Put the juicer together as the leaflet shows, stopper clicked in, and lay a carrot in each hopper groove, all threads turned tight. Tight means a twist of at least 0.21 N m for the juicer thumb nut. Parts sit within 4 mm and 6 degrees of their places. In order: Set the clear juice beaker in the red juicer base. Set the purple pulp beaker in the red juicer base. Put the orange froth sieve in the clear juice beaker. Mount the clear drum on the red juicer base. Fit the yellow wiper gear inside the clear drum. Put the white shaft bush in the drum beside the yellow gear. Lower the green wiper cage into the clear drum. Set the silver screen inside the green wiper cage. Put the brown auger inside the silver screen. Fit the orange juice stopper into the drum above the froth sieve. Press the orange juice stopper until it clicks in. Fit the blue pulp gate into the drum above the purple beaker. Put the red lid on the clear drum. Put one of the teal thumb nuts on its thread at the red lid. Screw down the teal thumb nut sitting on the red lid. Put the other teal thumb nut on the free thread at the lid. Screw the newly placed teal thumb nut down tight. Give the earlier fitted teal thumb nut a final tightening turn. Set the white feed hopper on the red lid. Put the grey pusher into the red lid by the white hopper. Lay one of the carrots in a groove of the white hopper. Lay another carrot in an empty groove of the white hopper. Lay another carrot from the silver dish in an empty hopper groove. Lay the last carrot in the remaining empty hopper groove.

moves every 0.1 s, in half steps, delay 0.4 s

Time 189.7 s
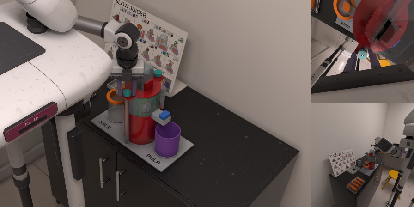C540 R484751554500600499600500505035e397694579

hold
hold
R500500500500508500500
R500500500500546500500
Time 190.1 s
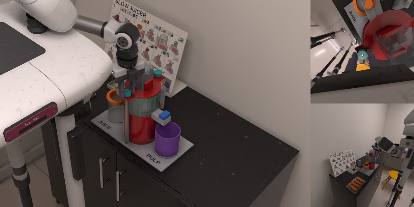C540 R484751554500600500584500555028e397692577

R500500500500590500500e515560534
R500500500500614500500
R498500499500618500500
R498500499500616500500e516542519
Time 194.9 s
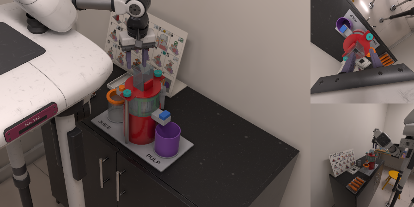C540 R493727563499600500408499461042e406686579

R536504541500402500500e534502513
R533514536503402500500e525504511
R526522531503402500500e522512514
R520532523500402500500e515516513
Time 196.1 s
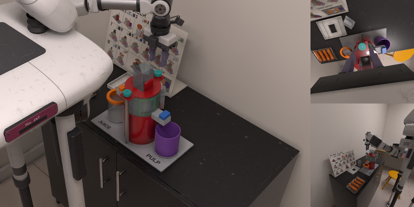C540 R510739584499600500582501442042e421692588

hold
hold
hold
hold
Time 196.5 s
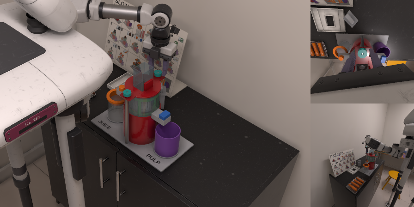C540 R511750584499600500590501456042e421697590

hold
hold
R498500499500544500500
R498500499500588500500
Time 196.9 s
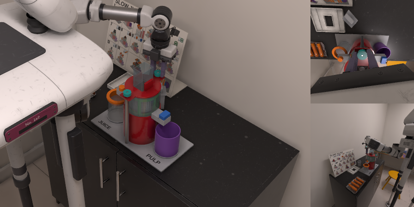C540 R511752584499600500589500455027e421697591

R500500500500608500500
R500500500500610500500
R499500502500608500500
R499500502500608500500
R499500502500608500500e499504502
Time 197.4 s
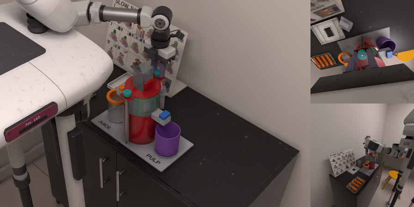C540 R511752584499600500572500431027e422700592

R499500502500610500500
R499500502500610500500e497492497
R499500502500602500500e495490496
R499500502500564500500
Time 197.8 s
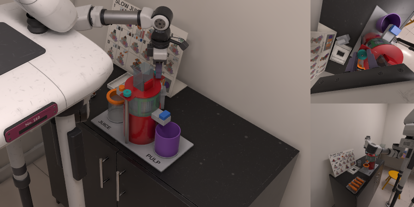C540 R511752584499600500492500400027e423707594

R499500502500526500500
hold
hold
R499500502500510500500
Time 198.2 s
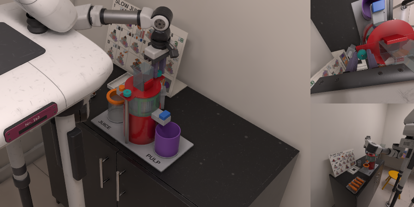C540 R511752584499600500427500431027e423706593

R499500502500518500500
R499500502500514500500
hold
R500500503500502500500
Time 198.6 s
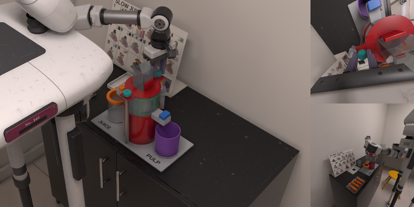C540 R511752584499600500424500435027e423706594

hold
R500500500500500500500
hold
hold
hold
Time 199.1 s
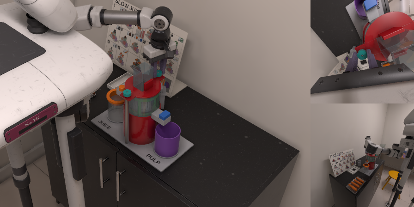C540 R511752584499600500419499442027e423707594

R500500500500500500512
hold
hold
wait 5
R499470502
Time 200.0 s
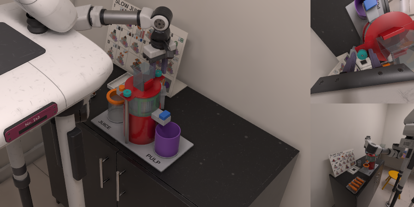C540 R511752584499600500419499442039e423707594

R499438502500500500540
R497412503500500500540
R496406507500500500540
R485420529500496500538
R476452553500494500500
R469512563500492500500e465486486
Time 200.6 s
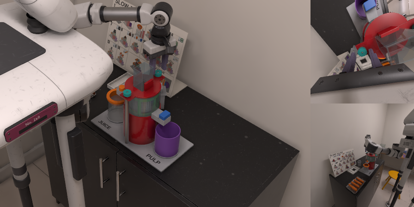C540 R511748584499600500419500442039e423704593

R471566562500492500500e459504489
R472592557502492501500
R473598556500494500500
R474598554500494500500
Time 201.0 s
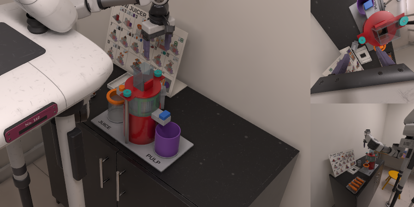C540 R508729590500600500420500440079e422698591

R474598554500492500500
R474596554500492500500
R473596556500492500500
R473596556503494500500
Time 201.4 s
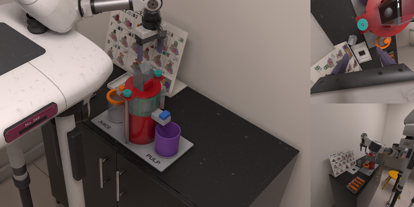C540 R502746602499600500423499436082e414703590

R474596554503494500500
R474594554500494500500
R474596554500492500500
R474594554500492500500
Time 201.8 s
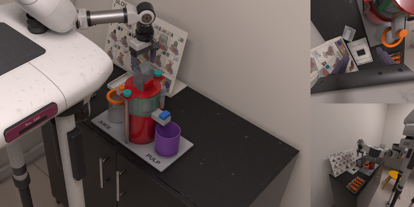C540 R497764612499600499427499432082e410714591

R474590552501494498500
R479574543503496500500
R485554529502496501500
R494528516
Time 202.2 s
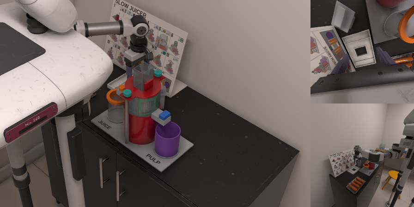C540 R491787625499600499430499428082e408724591

R498510506
hold
hold
R500518500
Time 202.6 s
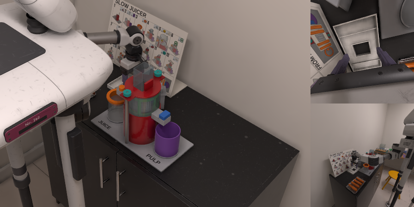C540 R487802633499600500433499426082e409732591

R500536500
R500544500
R500538500
R500522500
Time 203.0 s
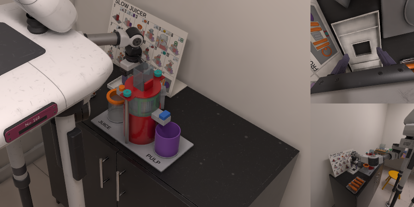C540 R486805635499600500433499425082e409732591

hold
hold
R500500500501500498473
hold
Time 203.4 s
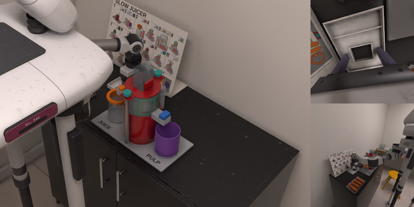C540 R486813635498600500433499425082e410736591

hold
hold
hold
hold
hold
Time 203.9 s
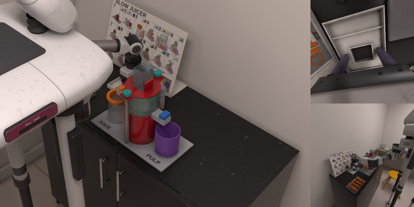C540 R486813635499600501433500426082e409737591

hold
hold
hold
R500470500
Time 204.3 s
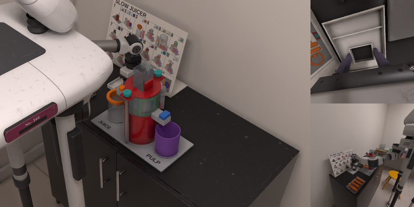C540 R486813635499600501433500426063e409737591

R500440500
R500412497e490462499
R500398494
R502388489
R504386480
R505390470498500499500
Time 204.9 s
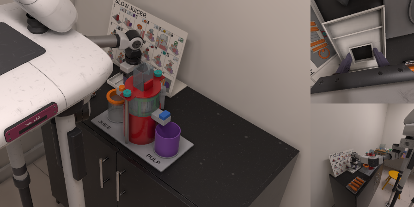C540 R486805635499600501433500425063e409734591

R506394463
R507396458
R508396454
R508396454498500499500
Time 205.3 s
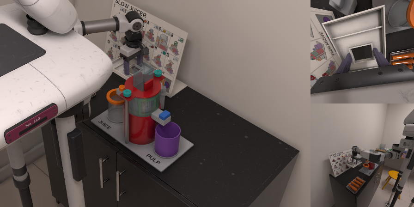C540 R487782632499600501433500425063e407723590

R507396456
R507396456500500497500
R508396454
R508402444
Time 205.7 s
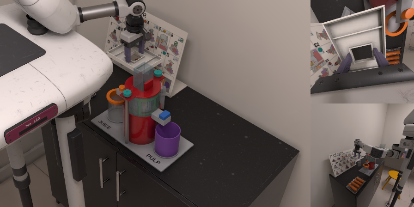C540 R488760623500600500434500425063e405711588

R512412434498500499500
R513434417500500497500
R515458402500500497500
R517478391498500496500
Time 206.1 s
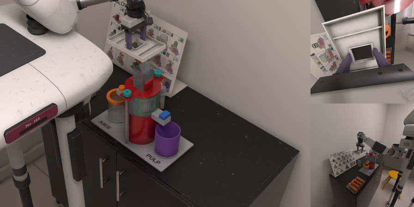C540 R490738613502600501434502425063e405700585

R518488389498500496500
R517494391498500496500
R518500397498500496500
R513516424
